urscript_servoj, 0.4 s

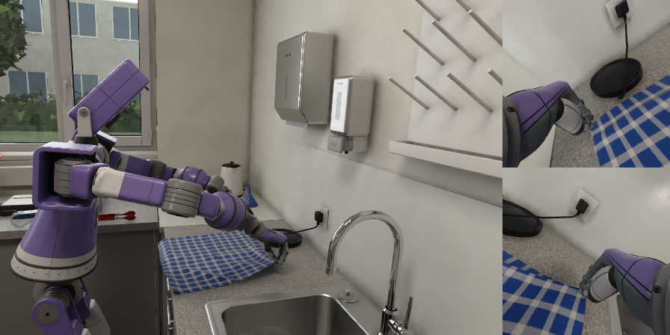R joints 96 30 -112 73 38 -39 80, 652 -150 971, 21 0 -98, 98 0 21, 0, tips 17 43 123, 21 52 125, 3 47 126, -12 47 122. L joints 73 43 -73 75 40 -45 46, 635 253 967, 16 0 -99, -99 -1 -16, 0, tips 14 -38 124, 22 -52 126, 4 -54 126, -13 -55 122. Torso joints 524. Camera 220 -1231 1524, 28 94 -19, 96 -28 4
servoj([1.6720, 0.5213, -1.9562, 1.2766, 0.6618, -0.6874, 1.3886]) # right
rq_move(255) # right
set_thumb([0.017, 0.043, 0.123]) # right
set_index([0.021, 0.052, 0.125]) # right
set_middle([0.003, 0.047, 0.126]) # right
set_ring([-0.012, 0.047, 0.122]) # right
servoj([1.2788, 0.7530, -1.2723, 1.3072, 0.7003, -0.7796, 0.7980]) # left
rq_move(255) # left
set_thumb([0.014, -0.038, 0.124]) # left
set_index([0.022, -0.052, 0.126]) # left
set_middle([0.004, -0.054, 0.126]) # left
set_ring([-0.013, -0.055, 0.122]) # left
set_torso([0.524])

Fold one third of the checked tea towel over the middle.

set_thumb([0.017, 0.057, 0.116]) # right
set_index([0.020, 0.042, 0.121]) # right
set_middle([0.005, 0.040, 0.122]) # right
servoj([1.3225, 0.6965, -1.2859, 1.1993, 0.8573, -0.8699, 0.6799]) # left
rq_move(147) # left
set_thumb([0.014, -0.018, 0.124]) # left
set_index([0.022, -0.074, 0.126]) # left
set_middle([0.004, -0.074, 0.126]) # left
set_ring([-0.013, -0.075, 0.121]) # left
